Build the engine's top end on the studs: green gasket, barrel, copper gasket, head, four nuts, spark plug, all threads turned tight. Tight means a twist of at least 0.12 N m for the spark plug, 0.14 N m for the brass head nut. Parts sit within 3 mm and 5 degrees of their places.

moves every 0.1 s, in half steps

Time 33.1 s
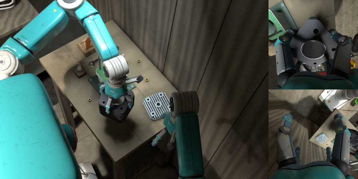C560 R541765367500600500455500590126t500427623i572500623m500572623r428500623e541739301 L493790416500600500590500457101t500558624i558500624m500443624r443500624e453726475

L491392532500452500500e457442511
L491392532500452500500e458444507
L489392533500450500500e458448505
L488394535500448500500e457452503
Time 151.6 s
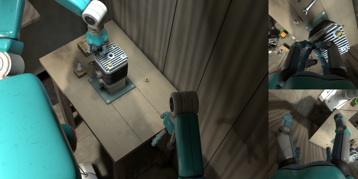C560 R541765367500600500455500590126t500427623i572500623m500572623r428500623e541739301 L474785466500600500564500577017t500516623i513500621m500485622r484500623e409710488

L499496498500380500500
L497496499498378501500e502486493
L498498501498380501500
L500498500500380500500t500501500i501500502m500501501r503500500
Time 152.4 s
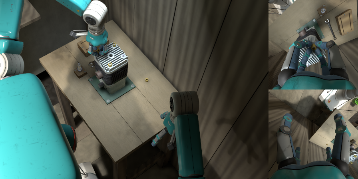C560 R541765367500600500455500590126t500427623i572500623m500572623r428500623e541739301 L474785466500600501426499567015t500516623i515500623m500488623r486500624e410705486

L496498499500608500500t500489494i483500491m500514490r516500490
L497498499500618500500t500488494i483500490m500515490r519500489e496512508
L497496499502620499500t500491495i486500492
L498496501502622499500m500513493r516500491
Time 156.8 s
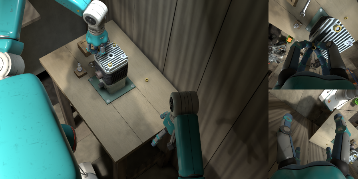C560 R541765367500600500455500590126t500427623i572500623m500572623r428500623e541739301 L474785466499600500579501561011t500514622i513500621m500490620r487500622e409710489

L500496500500380500500t500498499e502486493
L498496501500380500500t500497498r500500499
L498496501500378500500m500504498
L497498499500378500500m500503498
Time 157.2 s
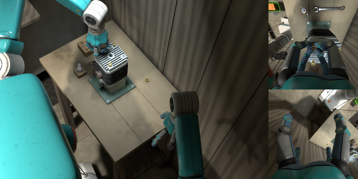C560 R541765367500600500455500590126t500427623i572500623m500572623r428500623e541739301 L474785466499600500502500600010t500514621i512500621m500490620r486500622e409708487

L497498499500380500500t500501501i502500501m500499501e503484491
L496496499500380500500t500498500i496500499m500504499r507500498
L496496499500390500500t500493497i490500495m500511494r514500493
L498498501500470500500t500489494i485500492m500516490r517500490
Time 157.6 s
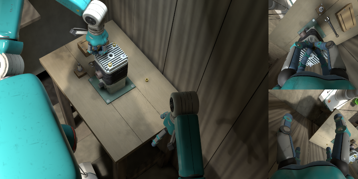C560 R541765367500600500455500590126t500427623i572500623m500572623r428500623e541739301 L474785466500600500425500566010t500513621i510500620m500490621r487500622e410705486

L498498501501562502500t500491495i488500493r517500490
L498498501500610500500t500494497i493500496m500512493r514500492e500510506
L498498501500620500500t500493496i491500495m500514492r516500491
L498498501500620500500t500494496i493500496m500512493r514500492
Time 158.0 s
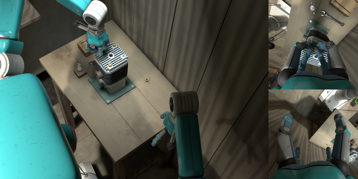C560 R541765367500600500455500590126t500427623i572500623m500572623r428500623e541739301 L474785466499600500479500598009t500513621i509500620m500491620r487500622e410707487

L500498500500620500500t500495497i495500497m500510494r512500493
L500498500499620498500m500510495r512500494e499510504
L501498497499620498500t500493497i493500496m500512493r514500493
L501498497500620500500t500492496i491500495m500514492r515500492
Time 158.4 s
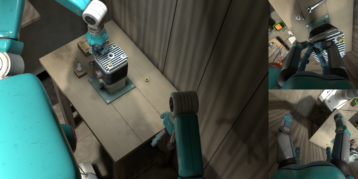C560 R541765367500600500455500590126t500427623i572500623m500572623r428500623e541739301 L474785466499600500563500578010t500514621i510500620m500490621r488500622e409710489

L501498496500622500500t500491495i489500494m500515491r516500491e501508504
L501498496500622500500
L501498496500620500500
L500498494500620500500
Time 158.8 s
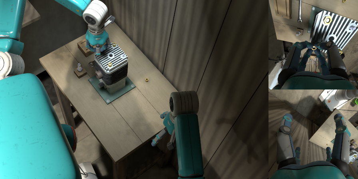C560 R541765367500600500455500590126t500427623i572500623m500572623r428500623e541739301 L474786467499600501600501499009t500513621i510500620m500490621r488500621e409712490

L500498494500622500500e501508504
L498498492498622501500
L498498492498620501500e499504503
L498498492498620501500i489499494m500516490r514499492e499504503
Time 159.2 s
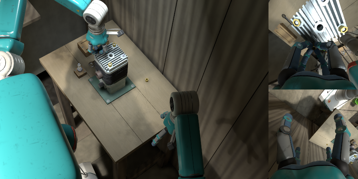C560 R541765367500600500455500590126t500427623i572500623m500572623r428500623e541739301 L474786467499600501562501422009t500513621i510500620m500490621r488500621e409714491

L495498491500622500500e499508504
L495498491500622500500e499510504
L496498493498620501500e499508504
L494498494498620501500e499506503
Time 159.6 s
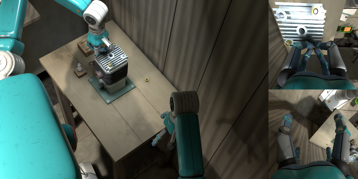C560 R541765367500600500455500590126t500427623i572500623m500572623r428500623e541739301 L475786467500600500477500403009t500513621i509500620m500490621r488500622e409716491

L492498494500622500500t500493497i492499496m500513493r512499494
L492498494500622500500t500497499i497500499m500505498r505500498
L492498496501610502500t500501500i501500500m500499500r499500500
L492498496501530502500
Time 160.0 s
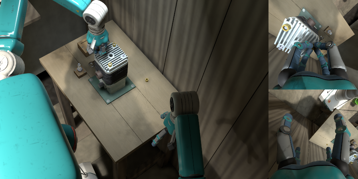C560 R541765367500600500455500590126t500427623i572500623m500572623r428500623e541739301 L475785466500600500411500454011t500513621i510500620m500489622r487500622e408718492

L495498497500438500500m500501499r501500499e501490496
L495500497498390501500
L495498497498380501500t500498500
L496498499500378500500i498500500m500504499
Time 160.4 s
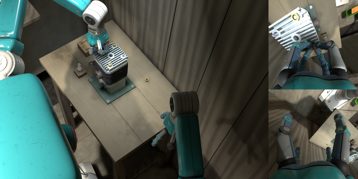C560 R541765367500600500455500590126t500427623i572500623m500572623r428500623e541739301 L474786466500600500455500411014t500513621i512500621m500486622r486500622e408716492

L497498499500378500500i497500499m500505498e503490495
L497498499500380500500
L497498499500380500500i496500498m500506497
L496498499500380500500e503490495
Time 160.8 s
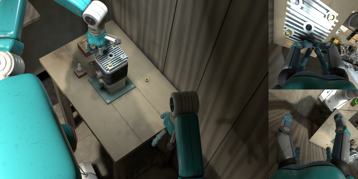C560 R541765367500600500455500590126t500427623i572500623m500572623r428500623e541739301 L474786466500600501542501409011t500512621i512500621m500487622r487500622e409715491

L495498497500380500500i495500498m500506497
L497498497500380500500i495500497m500506497r501500500
L497498497498380501500i494500497m500507497e503490495
L497498497498378501500
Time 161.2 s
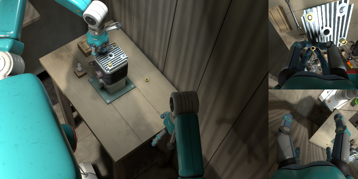C560 R541765367500600500455500590126t500427623i572500623m500572623r428500623e541739301 L474786466499600500597501476011t500512621i512500621m500488621r487500622e409713490

L497498497500378500500i494500497m500507497
L497498497500380500500t500499499i493500497e502488493
L497498497500380500500
L499496496500380500500i492500497m500506497
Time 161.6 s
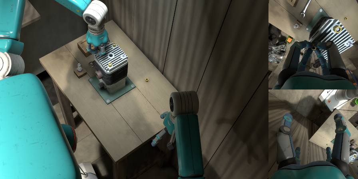C560 R541765367500600500455500590126t500427623i572500623m500572623r428500623e541739301 L474786466499600500579501561010t500513621i512500621m500490621r487500622e409710489

L499496496500380500500i492500496m500505497
L499498498500380500500e504486492
L499498498500380500500t500497498
L500496500500380500500t500496498i493500496m500504497
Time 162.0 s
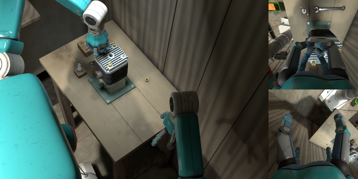C560 R541765367500600500455500590126t500427623i572500623m500572623r428500623e541739301 L474786466499600500502500600010t500514621i510500620m500491621r486500622e410708487

L498498501500380500500t500501501i499500500m500501500r501500500e503486491
L498496501500380500500t500498500i497500499m500504499r507500497
L498496501500384500500t500494497i492500496m500510495r513500493
L498498501500424500500
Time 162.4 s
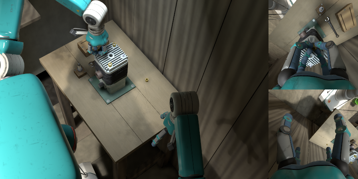C560 R541765367500600500455500590126t500427623i572500623m500572623r428500623e541739301 L474786466500600500424500565010t500514622i509500620m500490621r486500622e410705486

L498498501500470500500t500493497m500511494r514500493
Lt500493496i491500495m500513492r515500492
Lt500494497i493500496m500511493r513500493
L496498501500506500500t500493496i491500495m500513492r515500492
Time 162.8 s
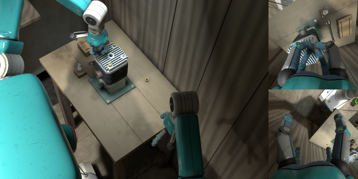C560 R541765367500600500455500590126t500427623i572500623m500572623r428500623e541739301 L474786466500600500416500554009t500513621i509500620m500491621r487500622e410705486

L496496501500542500500t500485491i480500486m500524483r526500482
L496496501500586500500t500476482i469500472m500534468r536500467e499506504
L498498501502608499500t500475481i469500471m500535466r537500465
L498496501502614499500
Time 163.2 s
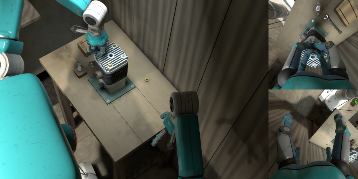C560 R541765367500600500455500590126t500427623i572500623m500572623r428500623e541739301 L474786466499600500454500589006t500511620i507500619m500492620r487500622e410706487

L501496502500614500500t500477482i471500473r538500465
L502496499500614500500
L504496499501614497500e499506503
L503496497501616497500
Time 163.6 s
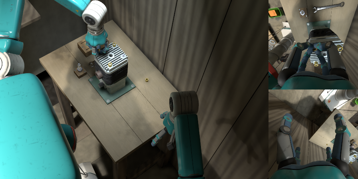C560 R541765367500600500455500590126t500427623i572500623m500572623r428500623e541739301 L473786466499600500535500594006t500511620i506500619m500492620r487500622e409709488

L503494497499616498500
L505496494500614500500
L504494492501614497500e503506503
L503494491501616497500
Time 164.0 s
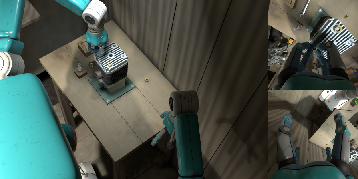C560 R541765367500600500455500590126t500427623i572500623m500572623r428500623e541739301 L474786467500600500593500537006t500511620i506500619m500492620r487500622e408712489

L501494491499616498500i472499474m499534466r538499464
L501494489500616500500i472499474m499534466r538499464e501506504
L498494488500614500500i472499474m499534466r538499464e503504501
L498494488499614498500i472499474m499534466r538499464e501506502
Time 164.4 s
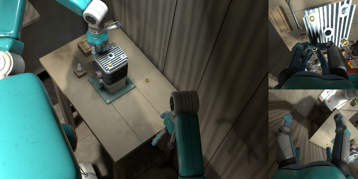C560 R541765367500600500455500590126t500427623i572500623m500572623r428500623e541739301 L474786467499600500590501456006t500511620i506500619m500492620r487500622e409713490

L496494489499616498500i472499474m498534466r538499464e499508503
L494494489499614498500i472499475m498534466r538499464e499506503
L493494490500594500500i472499475m498534466r538499464
L493494490500572500500t499478483i472499474m498534465r538499463
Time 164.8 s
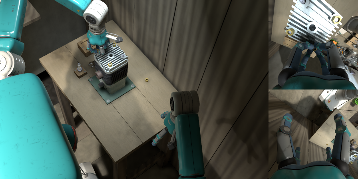C560 R542765367500600500455500590126t500427623i572500623m500572623r428500623e541739301 L475786467500600500533500405006t500511620i507500619m500492620r487500622e409715491

L491494490498562501500t499478483i472498474m498534465r538499463
L491494490498560501500t499478483i472498474m498534465r538499463
L489494493500558500500t499478483i472498475m498534465r538499464
L489494493500558500500t499478483i472498475m498534465r538499464
